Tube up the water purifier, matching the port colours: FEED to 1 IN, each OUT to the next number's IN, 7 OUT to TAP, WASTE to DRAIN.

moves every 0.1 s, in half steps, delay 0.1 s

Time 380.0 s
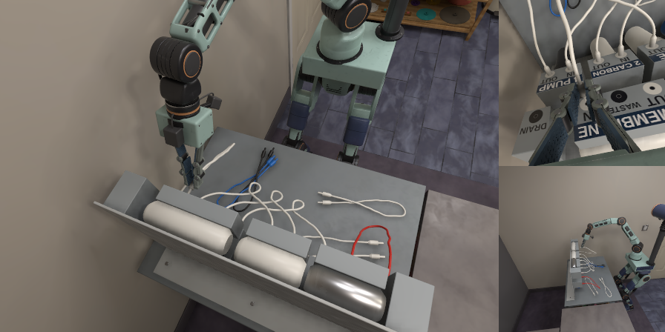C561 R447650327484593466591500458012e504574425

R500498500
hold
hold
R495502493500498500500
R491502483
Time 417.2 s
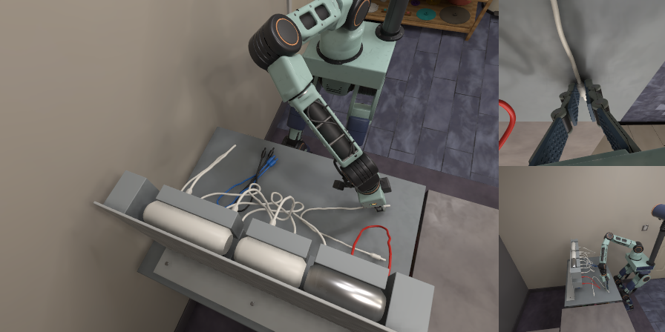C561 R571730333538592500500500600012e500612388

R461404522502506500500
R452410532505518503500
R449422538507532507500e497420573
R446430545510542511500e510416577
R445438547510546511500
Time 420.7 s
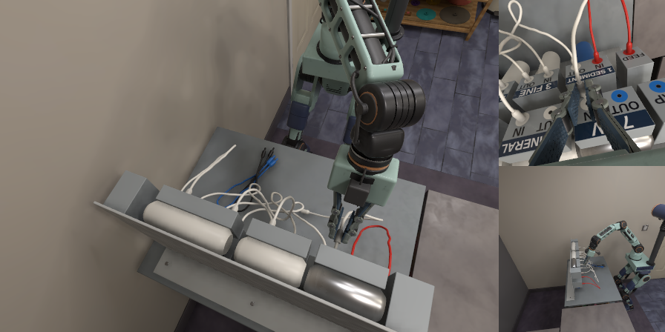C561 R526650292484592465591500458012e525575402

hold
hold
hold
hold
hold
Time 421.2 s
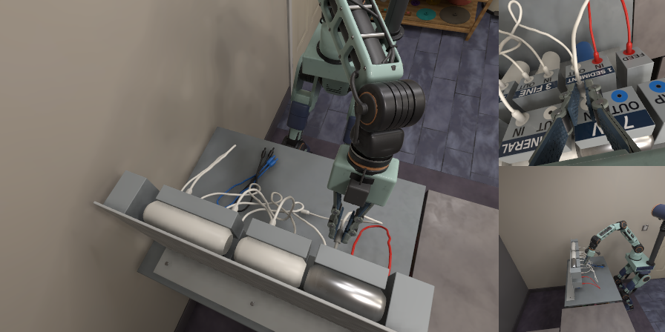C561 R526650292484592465591500458012e525575402

hold
hold
hold
hold
hold
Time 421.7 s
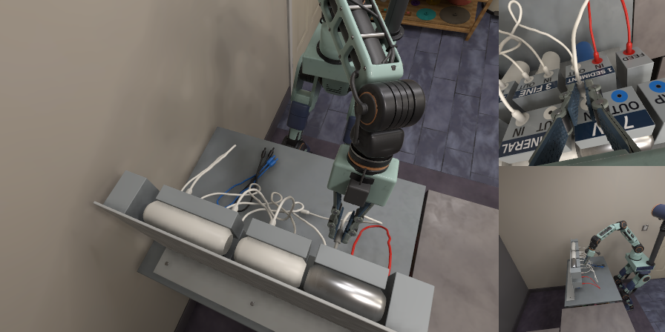C561 R526650292484592465591500458012e525575402

hold
hold
hold
hold
hold
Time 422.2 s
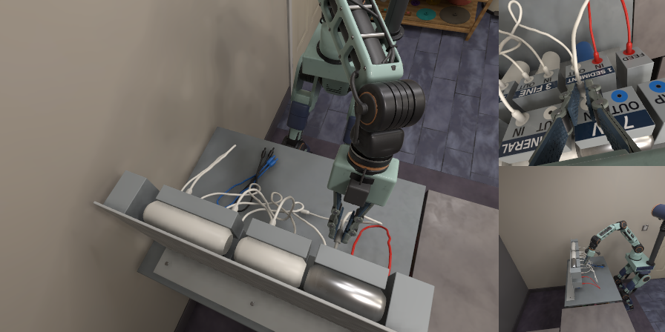C561 R526650292484592465591500458012e525575402

R495500491
R491500481
R491502481
R494500487
R496498488
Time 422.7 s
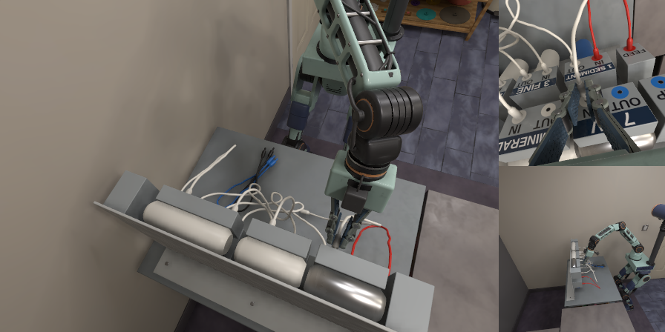C561 R524650289484592465591500458012e524577400

R494500487
R496500490
R497500492
hold
hold
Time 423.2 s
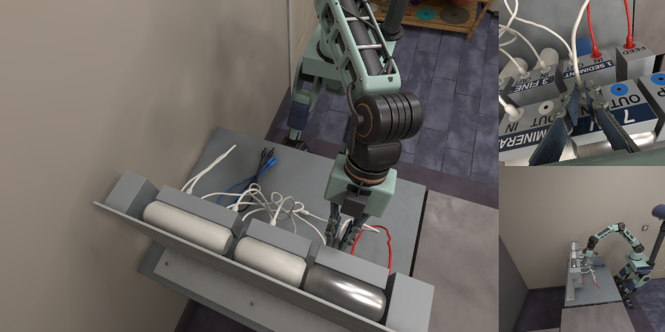C561 R524650287484593466591500458012e525579398

hold
hold
hold
hold
R494500489
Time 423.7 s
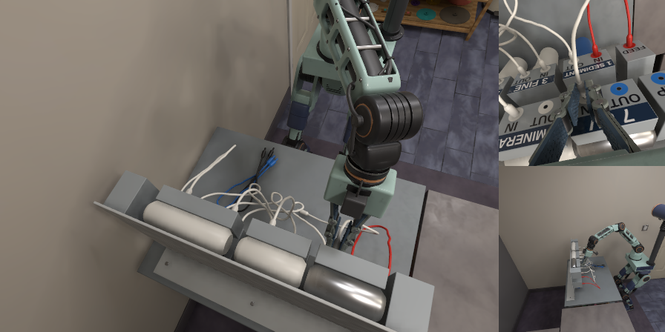C561 R524650287484593466591500458012e524579398

R491500481
R488500476
R485500470
R482500462
R479502457
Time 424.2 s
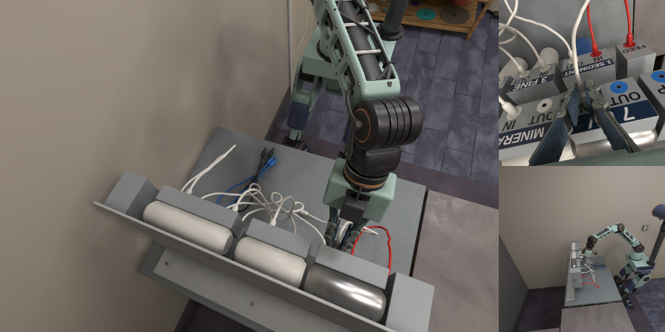C561 R523650285485593468591501458012e525582395

R482500462
hold
R488500478
R494500489
R498500498e492480524
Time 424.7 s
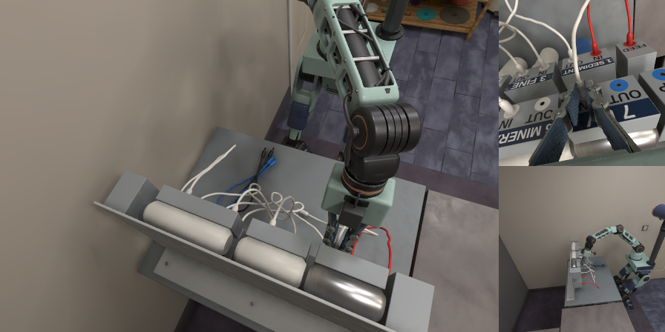C561 R523650284485594469591501459012e525584393

R501500504
R498498502
R498498498500500500513
R497498496
hold
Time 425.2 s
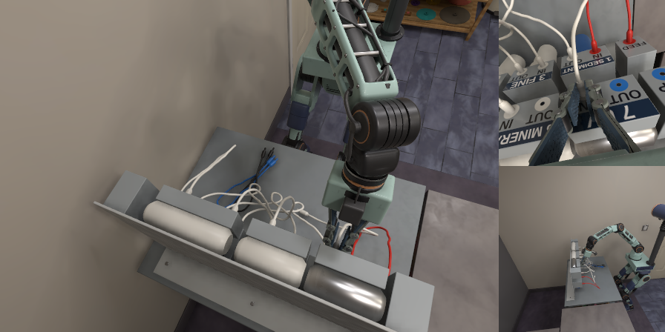C561 R523650284484592465591500459013e524581396

hold
hold
hold
R504478512
R507462533498502498500
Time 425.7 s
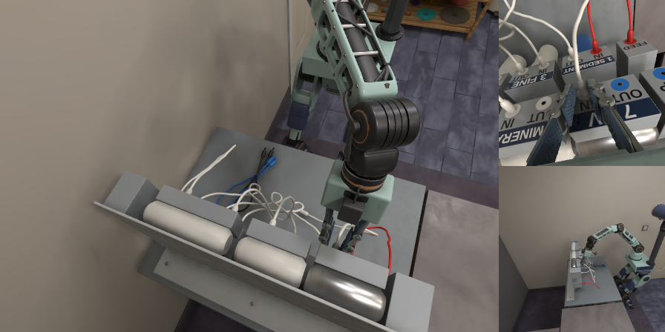C561 R522650285484593466591500459025e524581396

R503478568501514496500
R496508594505528493500
R491530597506540489500
R490540593506546489500
R489544583508550489500
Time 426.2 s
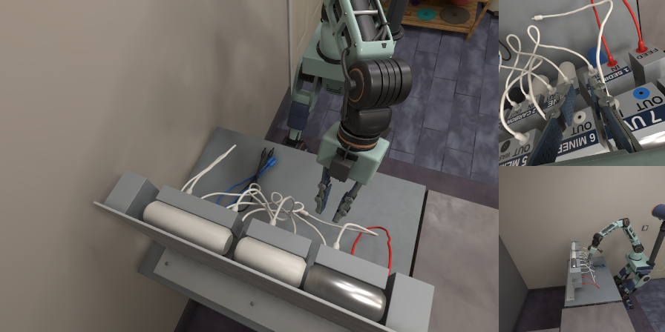C561 R522650306482594471579496438026e526569410

R489544575509552491500e508486523
R489546571507552493500
R490548568507552493500
R492552564507552495500
R491556558508554497481
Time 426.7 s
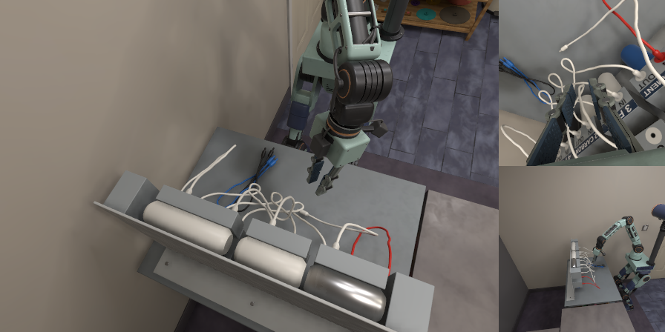C561 R519662326479597486540495408026e529564418

R492560552506554499500
R495566545506554499500
R497572531506552501500
R497580517507554503500
R500584498505554505500e487546431
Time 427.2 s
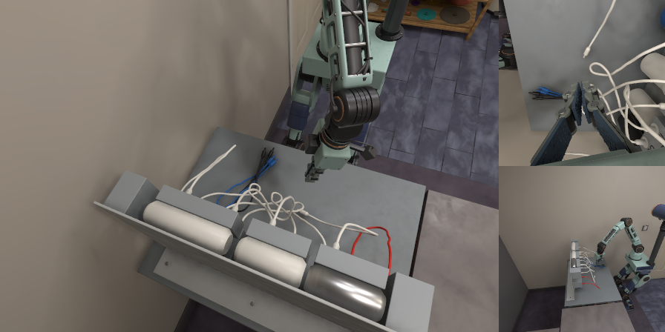C561 R517681338477597503490500401003e531566412

R501584484503550506500
R500588476501550508500
R502592471502548510500
R500590472501536508500
R498584474499524506500
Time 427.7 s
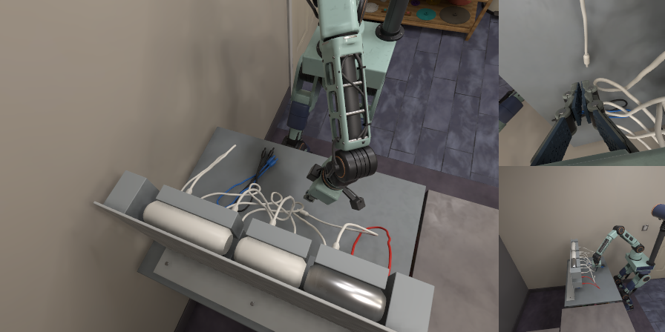C561 R517703333475595517448502414003e530583391

R497568478498514502500
R497548482498504500500e492538477
R497524492
R500506498
hold
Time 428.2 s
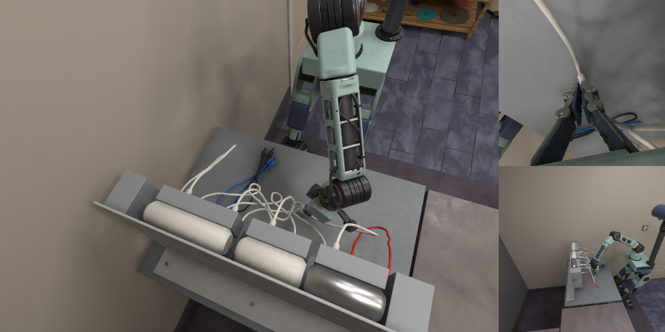C561 R517719328475595520438500421003e530596381

hold
R500500500500500500523
hold
hold
hold
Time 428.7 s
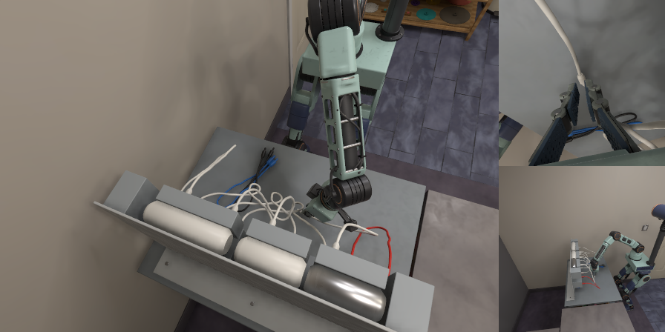C561 R517719328475595520438500421019e530596381

hold
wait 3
R498526502502502502500
R495550505503504504500
R494550503503504504500
R494532503
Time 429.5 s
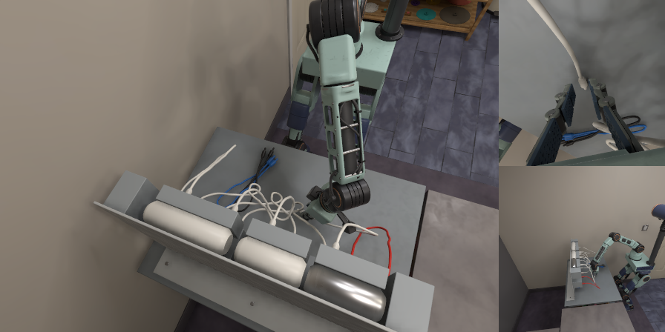C561 R517723329474594521438500422026e530599379

R496520503
R498514502
hold
R500502500
R500500500500500500474
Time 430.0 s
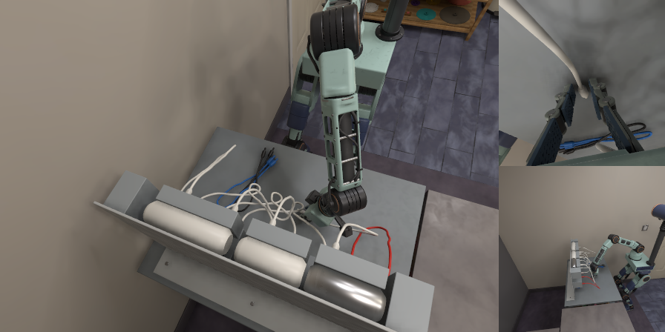C561 R516730329473594522437500423026e531603376

hold
hold
hold
hold
hold
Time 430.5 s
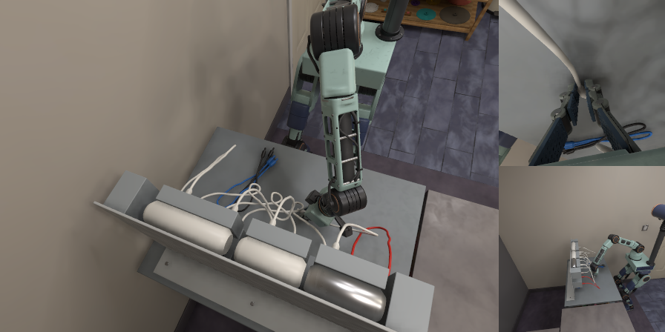C561 R516730329473594522437500423013e531603376

hold
hold
R504472497
R507442493500498500500
R509418491498488498500e497450531
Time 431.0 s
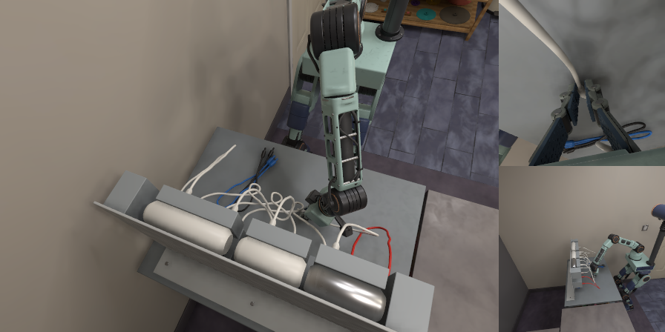C561 R516728329473594522437500423013e531601377

R507410491495476497500
R502410490495462497500
R502418490493454497500
R500428490493450497500
R499430492492450499500
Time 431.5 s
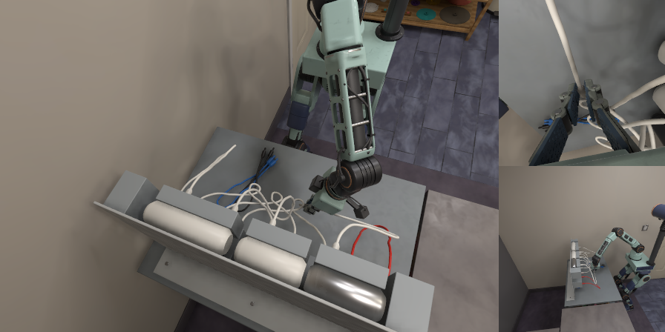C561 R517707326471595512455498410013e531585389

R500436490490450502500
R500436490490448504500e495454559
R499438492491450505500
R496438490491450507500
R498438490490448512500
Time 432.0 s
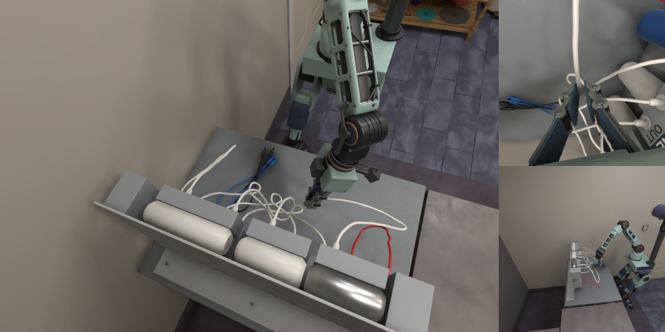C561 R517687323470594487508488401013e531571405

R498440490490450514500
R498440490490452516500
R496438490491452518500
R496436490491452518500
R496434486491454520500
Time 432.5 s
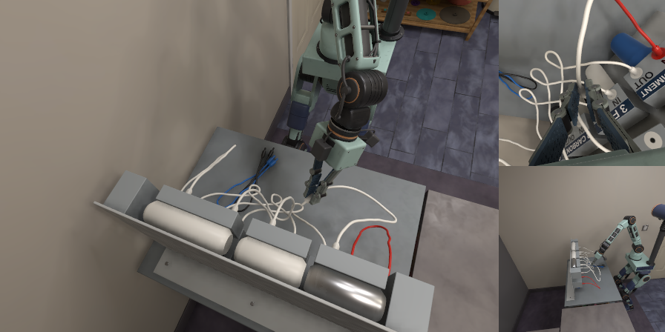C561 R517671321469589465550484415013e535562421

R498432484492456524500
R497430482492456526500
R492428475492458526500
R488434459494462523500
R479472441496478515500e466510477
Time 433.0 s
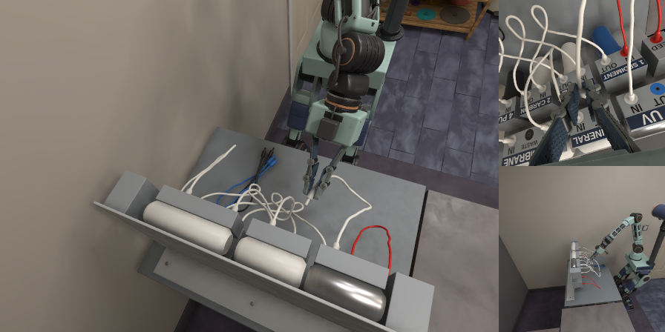C561 R516650316471577444586495449013e540557434

R471512430497492507500e447524446
R474532439
R484530462
R491516483
hold
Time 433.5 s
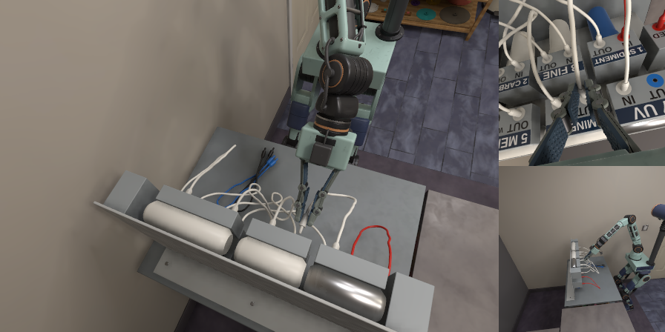C561 R510651301472575439591500458013e531562423

hold
hold
hold
hold
hold
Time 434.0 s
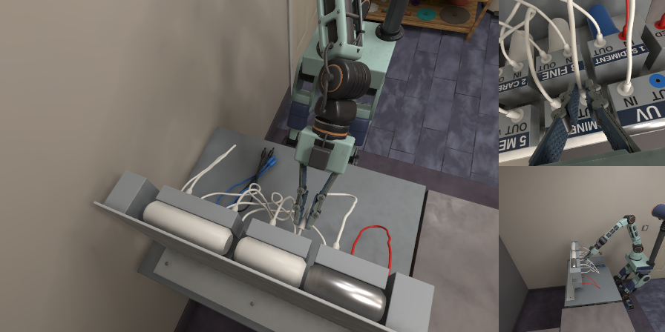C561 R509652300472574439591500458013e530562423

hold
hold
hold
hold
R497502492
R495504483
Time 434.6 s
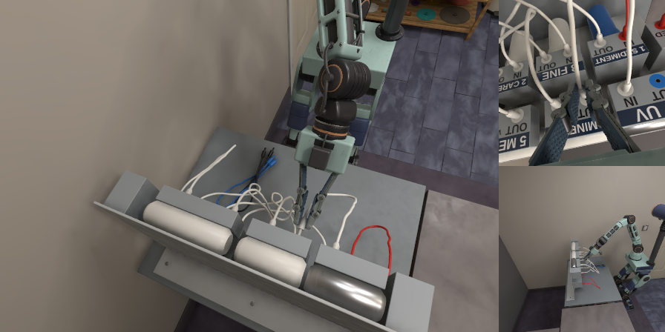C561 R509652300472574439591500458013e530562423

R493502483
R494500485
R494500489
R494500489
R496500490
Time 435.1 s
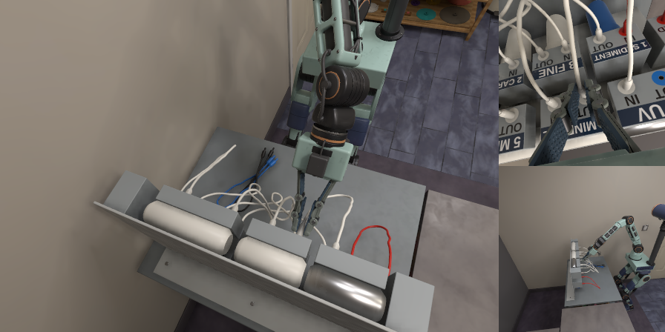C561 R508652297472574439591500458013e528564419

R497500492
hold
hold
R494500487
R491500479
R488500474
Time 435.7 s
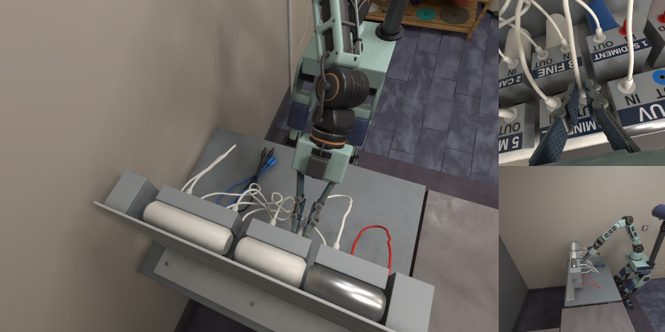C561 R508652296472575439591500458013e528565418

R487500472
R484502462
R481502458
R482502462
R484502464
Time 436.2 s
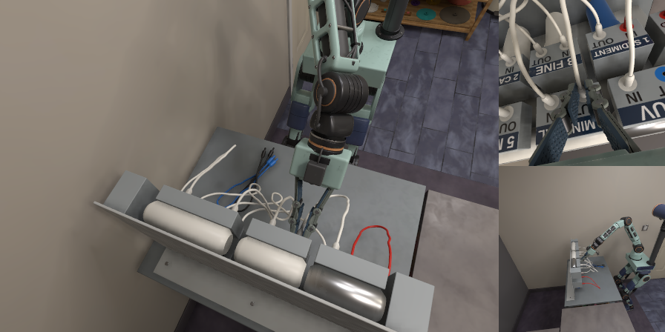C561 R507652294472576441591500458013e525567415

R488502476
R494502487
R497502494
R500502502
R500500498
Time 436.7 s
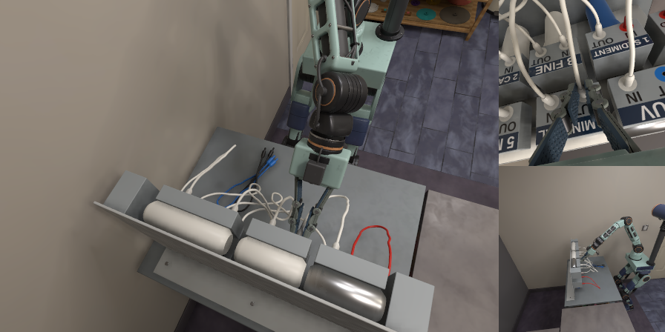C561 R507652294473575440591500458013e526566417

R497500494500500502513
hold
hold
hold
hold
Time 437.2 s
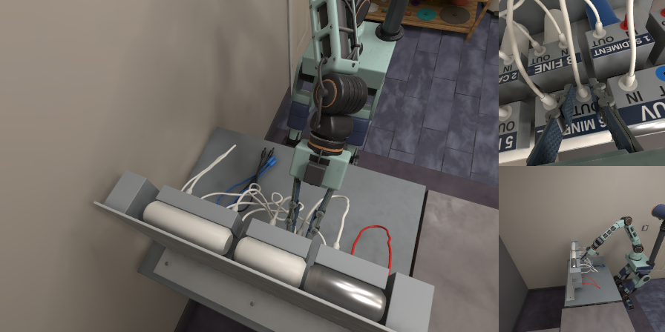C561 R506652293472574439591500458026e527566417

hold
R507484519
R513472545
R508486578500506498500
R501514599501512496500
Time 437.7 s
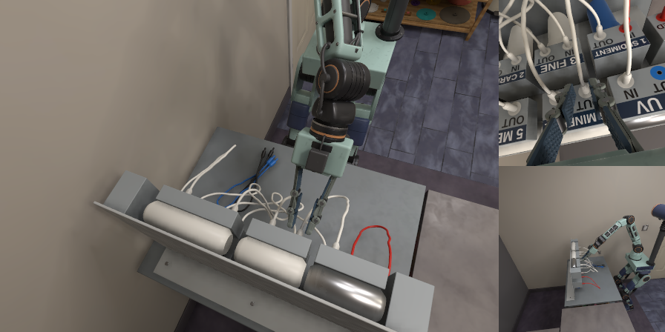C561 R508649298472574439591500458026e529563421

R492538604505516495500
R488552603505520495491
R483562598505522495500
R480566594508524497500
R474570591508526497500
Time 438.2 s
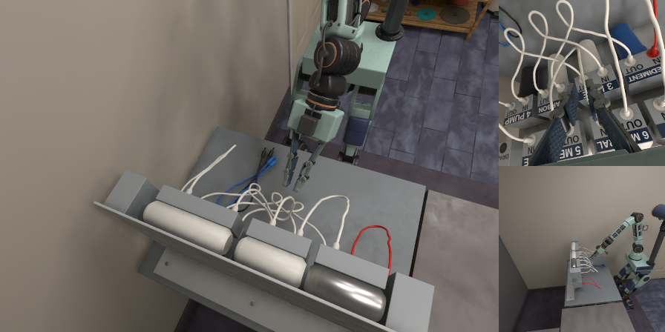C561 R505661328465577447582498443017e541556435

R467572584506528497500
R458574579504528497500e480506487
R451574572504528497500
R439574564504528497500
R434576555504528497500
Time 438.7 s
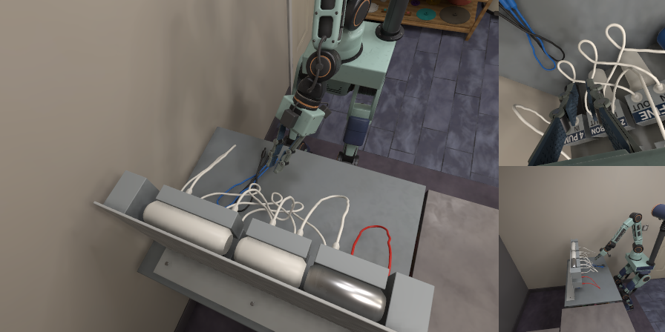C561 R494680350455580460565499424017e539557434

R427578548504528499500
R423578540502526500500
R424580532500522500500
R428584530500520500500
R440582519500516502500
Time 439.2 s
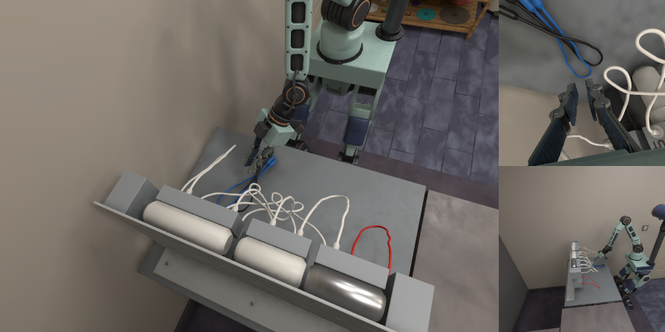C561 R474702361448581473546500411017e521566421

R453580511500510502500
R470564501
R481546497
R493524497
R500506498500500500500
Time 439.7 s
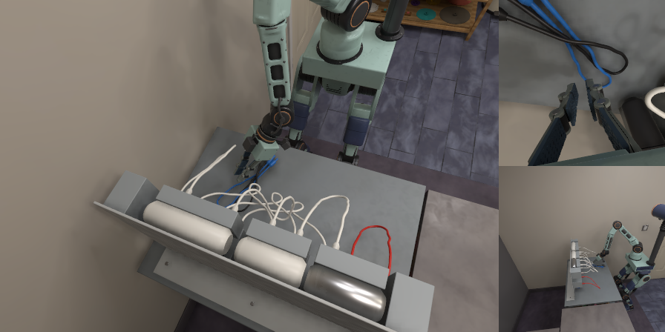C561 R464719363446581477540500408017e504581412

R500498500
hold
R498504500
R491524497
R485546496
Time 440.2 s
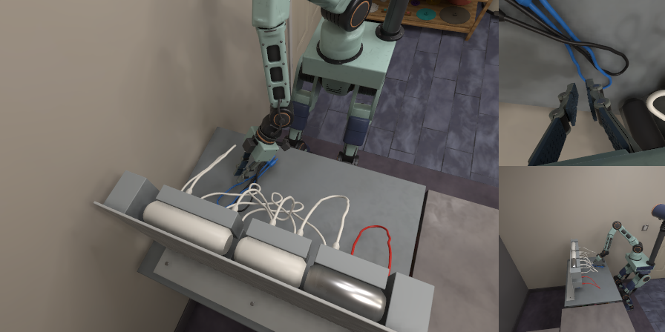C561 R464720363446581476540500408017e503582411

R485548496
R491534495
R495522497
R498516498
R498508500
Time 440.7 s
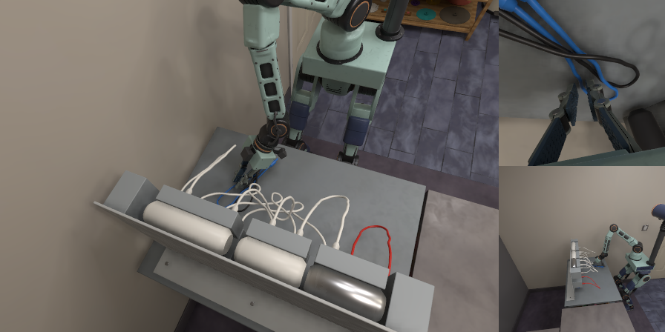C561 R461731362446581477540500408017e496591408

R500504500500500500492
R500504500500500500492
R500504500500500500493
hold
R500502500500500500497
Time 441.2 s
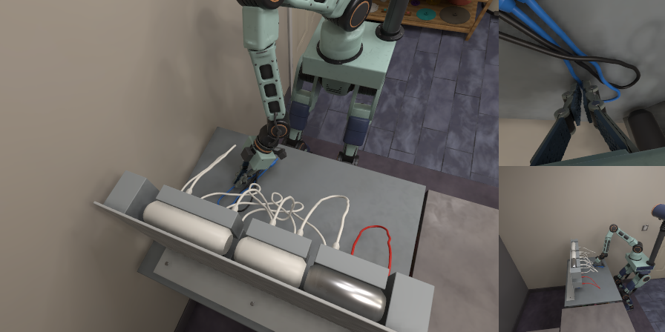C561 R461731362446581476540500408005e495592408

hold
hold
R500502500502500498508
R500488502
R501460506500500500500
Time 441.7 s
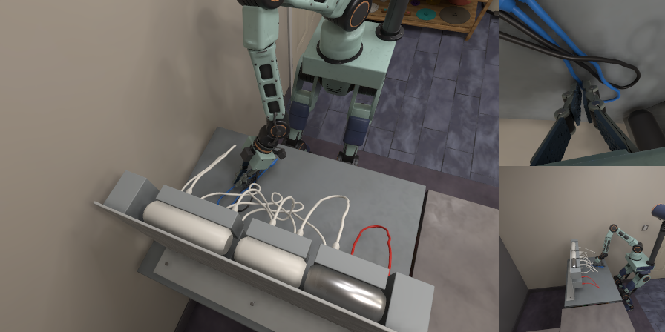C561 R461731362446581477540500408005e495592408

R504424512
R510396515e571410542
R520384513e594404546
R534384509
R543390505504498499500
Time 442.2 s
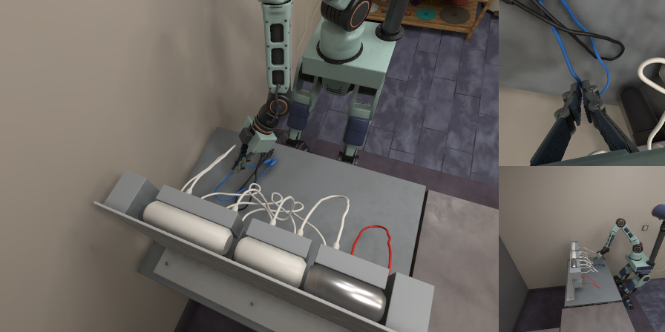C561 R464707365446581476540500408005e510574417

R553398502510494496500
R553414500515488494500e574456557
R548430497519482491500e547472553
R542440497523478490500
R544442497524476488500
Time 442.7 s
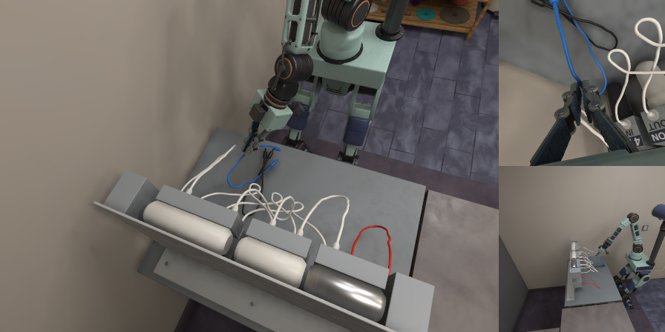C561 R477682365452586481550508414005e532558432

R546436499528472484500
R552430498531466481500
R554428498531462477500
R556426497531460475500
R558422497528458473500
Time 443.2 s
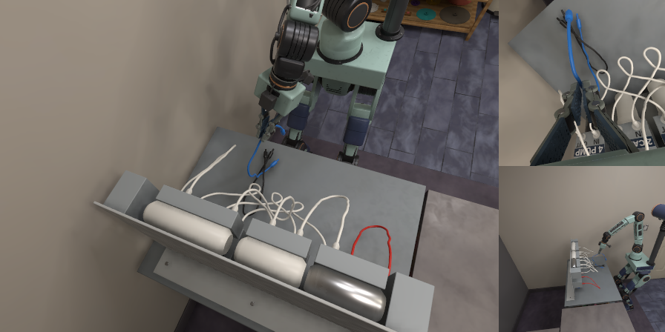C561 R488666365468594491572518433005e540555441

R558422497526458474500
R559420499524458472500
R557420499522460472500
R555422500518464475500
R550430498513472478500
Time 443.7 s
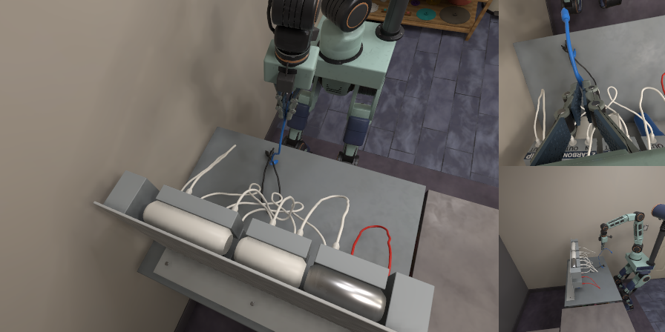C561 R504644365492599506595510469005e541555441

R540442500508482485500
R528460500505490491500
R516480500503494495500
hold
hold
